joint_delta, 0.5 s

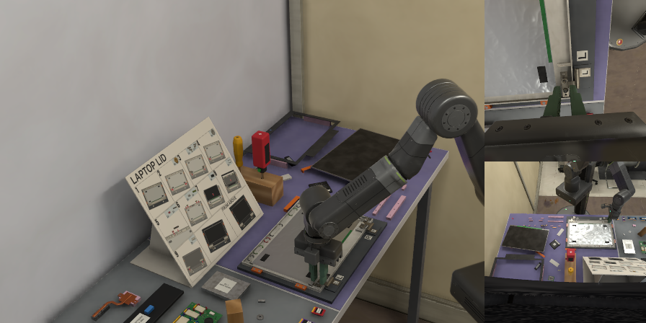R joints -80 42 84 0 55 131, 217 494 39, 0 -1 -100, -79 -62 0, 14. Torso joints 428. Base. Camera -906 1013 1142, 82 -25 -52, -33 -94 -7

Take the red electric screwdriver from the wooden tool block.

R499481492500527501500
